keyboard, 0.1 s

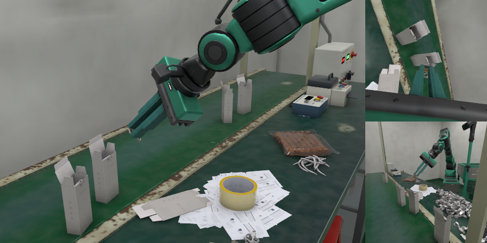R -100 280 733, -61 69 39, -32 -66 68, 11. Camera 1248, 0 34 94, 100 1 0

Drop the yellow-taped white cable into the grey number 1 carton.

> a4 r4 w6 k4 e4 j4 x3
